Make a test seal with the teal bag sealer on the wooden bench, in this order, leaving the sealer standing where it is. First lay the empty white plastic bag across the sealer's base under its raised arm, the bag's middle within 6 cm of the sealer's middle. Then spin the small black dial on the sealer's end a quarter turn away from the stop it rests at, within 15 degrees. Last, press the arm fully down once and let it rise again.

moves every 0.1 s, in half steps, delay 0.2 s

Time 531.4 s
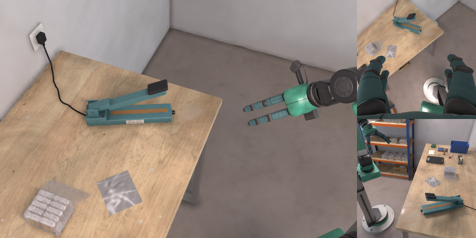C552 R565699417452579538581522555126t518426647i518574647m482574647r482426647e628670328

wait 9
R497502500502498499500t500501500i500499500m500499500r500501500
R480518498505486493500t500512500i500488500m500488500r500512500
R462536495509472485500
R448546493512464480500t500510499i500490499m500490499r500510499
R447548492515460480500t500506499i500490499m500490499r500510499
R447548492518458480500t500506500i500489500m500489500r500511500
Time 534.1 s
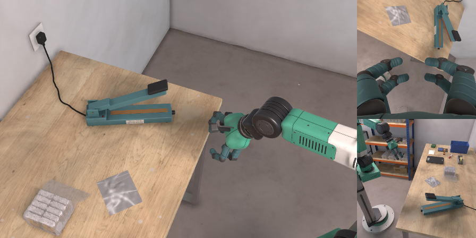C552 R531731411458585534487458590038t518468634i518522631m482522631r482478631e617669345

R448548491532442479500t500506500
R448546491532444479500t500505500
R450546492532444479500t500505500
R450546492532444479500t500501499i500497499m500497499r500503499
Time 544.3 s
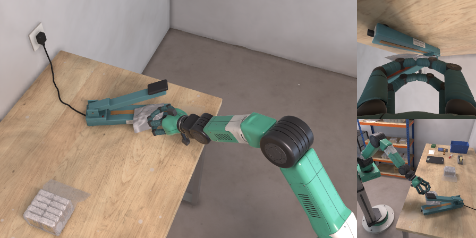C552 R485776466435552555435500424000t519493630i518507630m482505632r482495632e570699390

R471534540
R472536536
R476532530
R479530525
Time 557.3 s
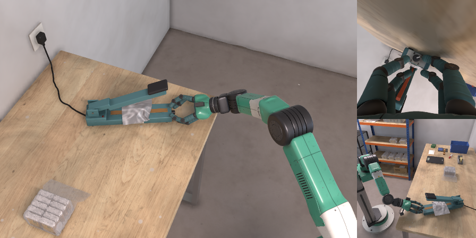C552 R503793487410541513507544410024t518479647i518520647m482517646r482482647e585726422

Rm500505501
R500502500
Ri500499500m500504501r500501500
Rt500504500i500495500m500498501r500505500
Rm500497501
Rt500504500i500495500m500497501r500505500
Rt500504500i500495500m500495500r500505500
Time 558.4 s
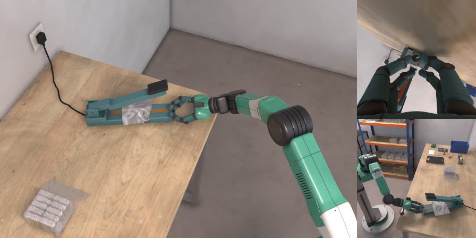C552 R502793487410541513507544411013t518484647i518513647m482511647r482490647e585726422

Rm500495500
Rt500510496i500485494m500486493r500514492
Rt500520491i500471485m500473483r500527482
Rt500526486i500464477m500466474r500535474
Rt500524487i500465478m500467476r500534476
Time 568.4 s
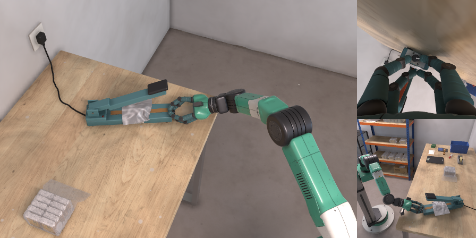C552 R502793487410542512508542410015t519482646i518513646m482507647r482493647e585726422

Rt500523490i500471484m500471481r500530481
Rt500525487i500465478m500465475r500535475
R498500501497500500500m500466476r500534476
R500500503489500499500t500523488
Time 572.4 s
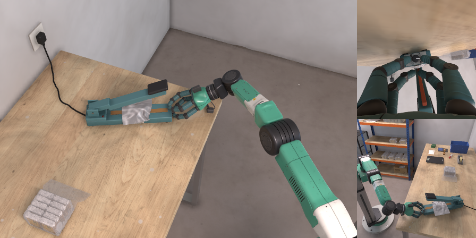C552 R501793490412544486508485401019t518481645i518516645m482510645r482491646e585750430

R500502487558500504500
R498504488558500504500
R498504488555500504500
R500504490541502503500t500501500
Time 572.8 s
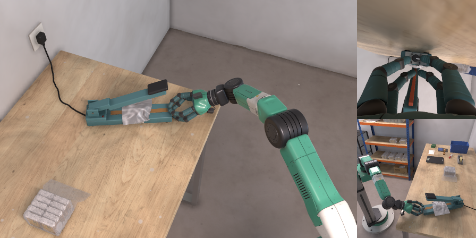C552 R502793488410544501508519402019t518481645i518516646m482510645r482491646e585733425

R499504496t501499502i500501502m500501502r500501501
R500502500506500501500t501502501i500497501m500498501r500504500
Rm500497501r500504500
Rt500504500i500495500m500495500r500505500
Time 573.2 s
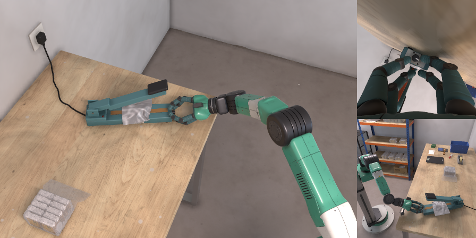C552 R502794487410541514507545411018t518481646i518516646m482511646r482491646e585725422

Rt500504500i500495500m500495500r500503500
Rt500501500i500499499m500497499r500502499
Rt500510496i500484493m500484492r500516492
Rt500520490i500471484m500472482r500529482
R498500501t500518492i500474486m500474484r500526484
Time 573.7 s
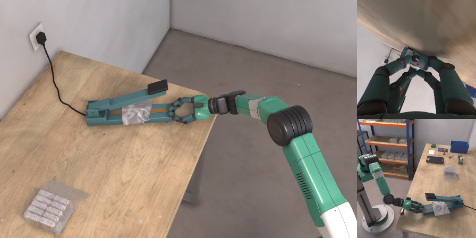C552 R502794487410541513508545411013t518484647i518513647m482507647r482494647e585726422

R498500501494500499500t500510496i500484493m500484492r500516491
R498498504489500499500i500483493m500483492r500517491
R498498504483500498500t500513494i500479490m500479489r500521488
R498498504482500500500t500516492i500475487m500476485r500524485
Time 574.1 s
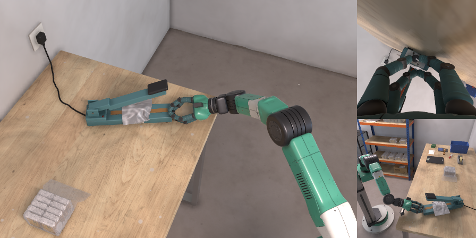C552 R502794487410541512508543410010t518485646i518511646m482506646r482496646e585726422

R498498504480500498500t500518491i500472484m500472482r500528482
R498498504480500498500t500521489i500469481m500469479r500531479
R498498504480500498500t500521489i500467480m500468479r500532478
R498498504480500501500t501520490i500468481m500470480r500530479
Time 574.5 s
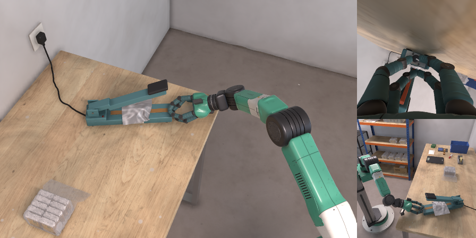C552 R502793488410543507508532406009t518486645i518512646m482506646r482496646e585728423

R498498504482500500500t501522488i500465478m500467477r500533476
R498498504480500498500r500534476
R498498504480500498500m500466476
R498498504480502498500
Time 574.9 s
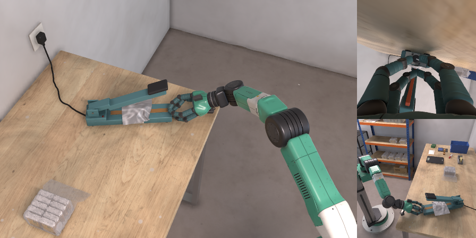C552 R502793488411545501509520402009t518487645i518511646m482506646r482496645e585732425

R498498504482502500500
R498500504482500500500
R498500504480500501500
R498500504479500499500
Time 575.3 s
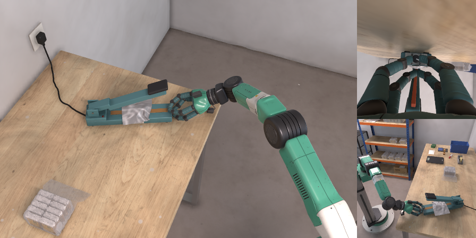C552 R502793489411546496508507401009t518487645i518512646m482506646r482496645e585736427

R498500504479500499500
R498500504480500498500
R498500504482502500500
R498500504482502500500
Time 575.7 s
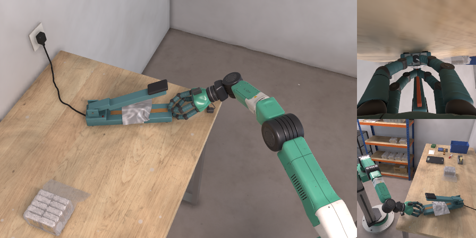C552 R502793490412545489509493401009t518487645i518512646m482506646r482496645e585743429

R498500507479500499500
R497500505480500498500
R500500503486500499500
hold
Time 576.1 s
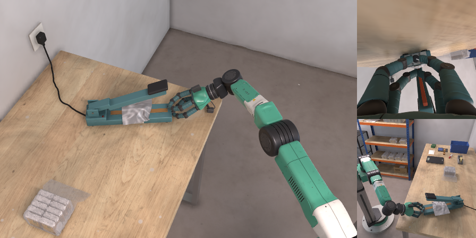C552 R501793490412545483509480402009t518487645i518512646m482506646r482496645e585754431

hold
Rt501522489i499465477
hold
Rt501515493i499475487m500476486r500523486
Rt500504499i500494498m500494498r500506498
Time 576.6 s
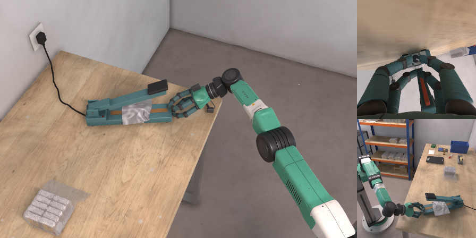C552 R501793490412544482508476403009t518486645i518512646m482506646r482496646e585764432

R501500502501500502500t500498500i500501500m500501500r500499500
R504498502507500502500t500497500i500503500m500503500r500497500
R512496498517502502500t500496499i500503499m500504499r500496499
R525488495524502501500t500498500
R533488493526500500500t500502500i500501500m500502500
R524494498516500500500t500502501i500502501m500507501r500491501
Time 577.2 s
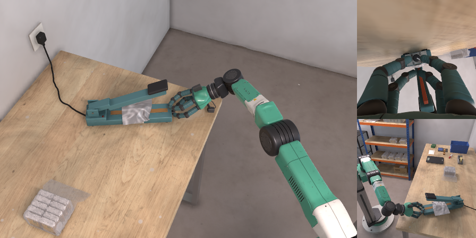C552 R503792490412544485508484402017t518482645i518516646m482509646r482492646e586754431

R510498500507500499500t500500501i500502501m500507501r500491501
Rm500506501
Rt501498501i500501500
Rt501501501i500498500m500498500r500502500
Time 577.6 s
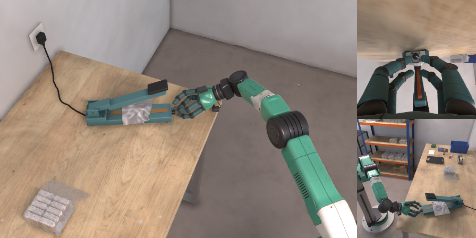C552 R507791490411545490508493401017t518484646i518517647m482516646r482484646e588740429

R505470493499502496500t500504500i500495500m500495500r500505500
R510426487495508488500t500505500m500495500
R513388479494512484500t500505500i500495500m500495500r500505500
R517380476495516481500t500504500i500495500m500495500r500505500
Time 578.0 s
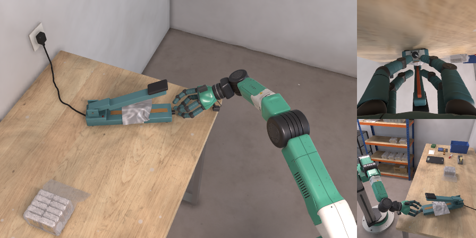C552 R507788490412547490507493401013t518485646i518515647m482514647r482486646e588738429

R517384476496520480500t500505500i500495500m500495500r500505500
R517382476499522480500t500505500i500495500m500495500r500505500
R509382477502524483500t500505500i500495500m500495500r500505500
R502386480503524485500t500501499i500497499m500497499r500502499
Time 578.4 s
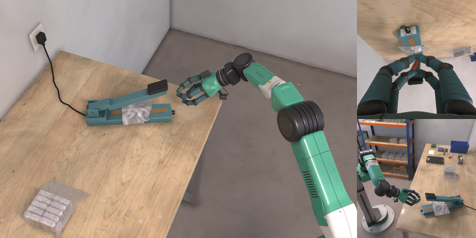C552 R511766485418557499494489401002t518491646i518509647m482509647r482491647e590717419

R475408489505522488500t500509496i500486494m500486494r500513494
R443436500508520491500t500518490i500474485m500473484r500526485
R416478514509516495500t500517491m500475485r500525486
R407510522507516496500t500509496i500486493m500486493r500514493
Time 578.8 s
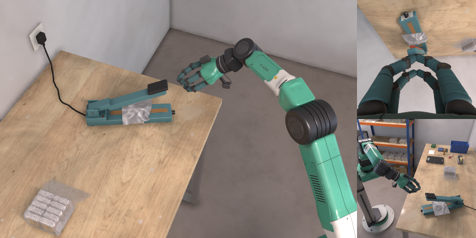C552 R509745483425565513478494403000t518494646i518506646m482505646r482494646e590702407

R409528525504514499500t500501499i500497498m500496498r500503498
R411532524507512502500t500501499m500497498
R434524518505508503500t500501499i500497498r500503498
R468512508
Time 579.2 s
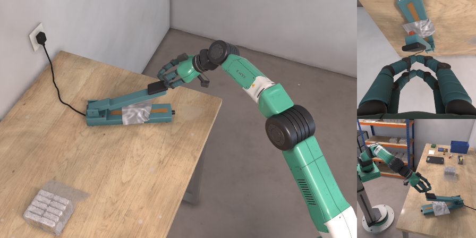C552 R492747487428566523468498405000t518494646i518506646m482506646r482493646e579710409

hold
Ri500497499
hold
R500506500
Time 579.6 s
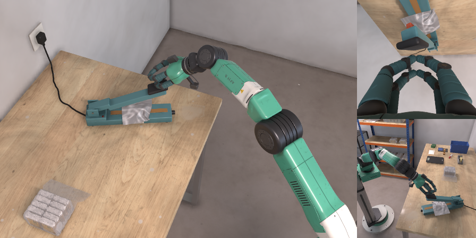C552 R485749489428564526465500406000t518493646i518506646m482506646r482493646e573717411

R508518501
R517536502m500497499
R524552504
R525562502t500503499i500495498m500495498r500505498
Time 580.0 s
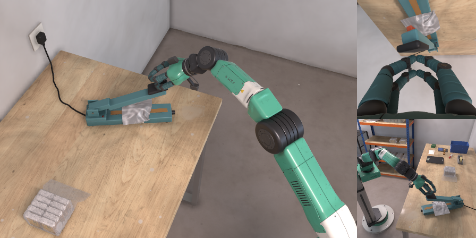C552 R486751489428564526465500406000t518493646i518506646m482506646r482493646e574716410

R525576502t501513494i500481490m500481489r500519490
R523578502t501522487i500468479m500469478r500531479
R518576503t501524485i500465475m500466475r500534476
R515572503r500534477
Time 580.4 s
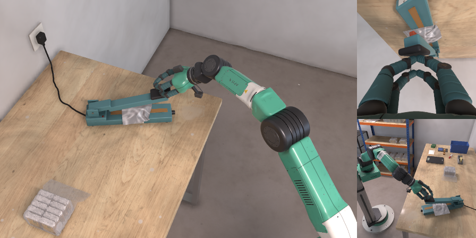C552 R490762489427563527465500406000t518495645i518506646m482505645r482494645e577713410

R513566503i500465476m500466477
R510560502
R507552502
R504542502t500523486i500465476m500465476r500534477
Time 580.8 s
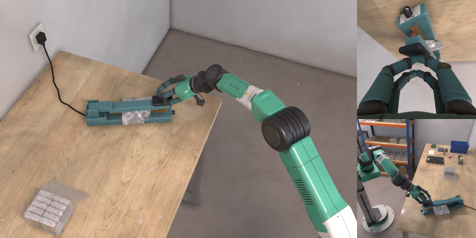C552 R492772489427563527465500406000t518496645i518506645m482504645r482495645e577714411

R504532502
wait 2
Rr500535477
hold
Rt500520488i500468480m500469480r500531480
Rt500513492i500477487m500478487r500522487
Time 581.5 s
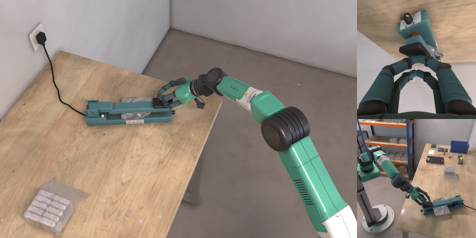C552 R492774489427563527465500406000t518496645i518506645m482504645r482495645e577714411

R503512503t500506496i500487494m500487493r500513493
R500490503t501499499i500497499m500497498r500502498
R496464501t500499500i500499500m500499499r500501499
R490442500500500497500
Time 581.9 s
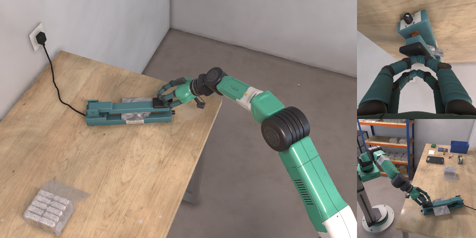C552 R493774489427563527465500406000t518495645i518506645m482505646r482494646e577714411

R484436500t500508496i500488494m500487493r500513493
R479436499t501518490i500475484m500474483r500526484
R473436499t501524485i500466476m500466475r500534476
R470434498t501522487i500466477m500467477r500533478
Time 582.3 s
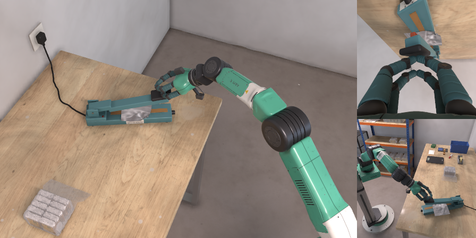C552 R490760489428564527465500406000t518495644i518506645m482505645r482494645e577712409

R487438490t501509497i500480490m500480490r500520491
R510438481t501472509i500522508m500522508r500477508
R534438469t500440506i500556506m500556506r500444506
R546448462t500436500i500566501m500566501r500434501
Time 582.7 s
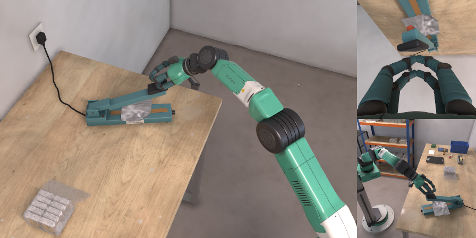C552 R487748488428565527465500406000t518494645i518505645m482505645r482495645e574715410

R550464457i500550495m500551495r500450495
R554470456t500482495i500524494m500524494
R557476453t500493498
R556480454t500497499
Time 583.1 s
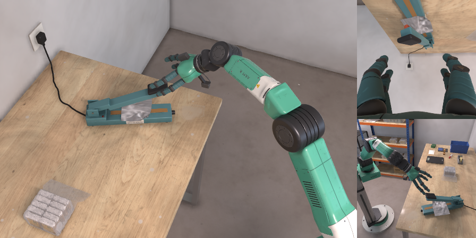C552 R495738480428564527465500406123t519429648i518569649m482570649r482431649e581701402

R539486465
R517492483t500501500
Rt500501500
hold
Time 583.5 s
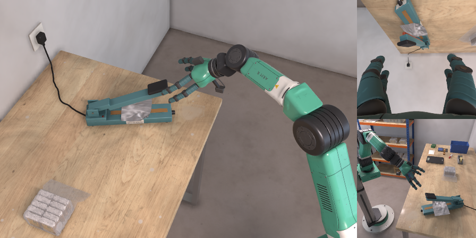C552 R505734472428564527465500406126t519425647i518573647m482574647r482426647e590689392

hold
hold
hold
hold
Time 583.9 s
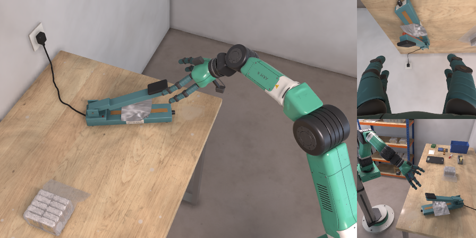C552 R504734472428564527465500406126t519426647i518573647m482574647r482426647e590689392

hold
hold
hold
hold
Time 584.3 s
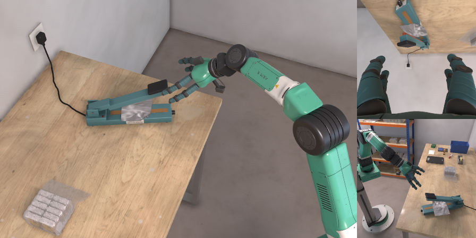C552 R504734473428564527465500406126t519426647i518573647m482574647r482426647e590689392

hold
hold
hold
hold
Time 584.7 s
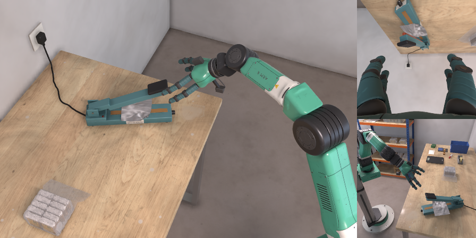C552 R504735473428564527465500406126t519426647i518573647m482574647r482426647e590689392

done
